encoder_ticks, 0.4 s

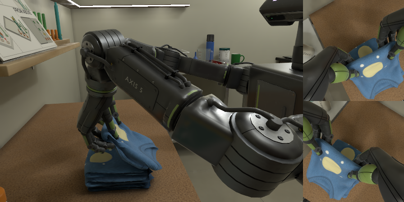R joints 104 24 -83 70 -77 88 -130, 530 -54 944, -49 26 -83, 87 14 -47, 3, tips 15 44 125, 21 62 126, 3 60 126, -13 54 121, -28 56 109. L joints 95 21 -67 69 90 -97 53, 536 51 948, -47 -27 -84, -88 11 46, 2, tips 16 -45 125, 22 -63 126, 4 -61 127, -12 -53 122, -27 -70 109. Torso joints 240. Base. Camera 506 573 1187, -12 -95 -29, -99 13 -2
3228,2316,1101,2842,1174,3050,571,3,15,44,125,21,62,126,3,60,126,-13,54,121,-28,56,109,3133,2288,1285,2839,3071,949,2652,2,16,-45,125,22,-63,126,4,-61,127,-12,-53,122,-27,-70,109,240,0,0,2048

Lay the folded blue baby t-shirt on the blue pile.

3214,2283,1095,2763,1173,3057,529,0,17,66,117,20,52,123,4,52,123,-13,53,121,-28,56,109,3127,2256,1277,2757,3063,953,2609,0,17,-66,118,21,-52,123,4,-52,123,-12,-54,121,-27,-69,109,240,0,0,2048
